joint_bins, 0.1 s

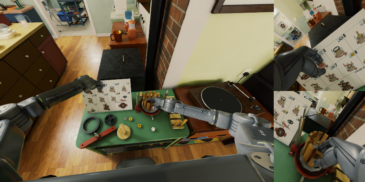R joints 37 51 -75 104 13 -42 81, 490 -166 145, 6 25 -97, 100 -1 6, 20, tips 13 23 105, 20 56 105, 6 56 106, -8 34 51, -18 34 46. L joints 63 43 -83 87 39 -53 63, 612 208 227, 1 -5 -100, -100 -6 -1, 20, tips 12 -23 105, 20 -55 106, 5 -56 105, -8 -33 56, -18 -33 50. Torso joints 865. Base. Head -6 52. Camera 129 -8 788, 62 -6 -78, -10 -99 0

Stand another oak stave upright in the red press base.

134 132 126 136 133 123 128 64 128 128 128 128 128 128 128 128 128 128 128 128 128 128 128 128 128 128 128 128 128 128 64 128 128 128 128 128 128 128 128 128 128 128 128 128 128 128 128 128 128 128 128 128
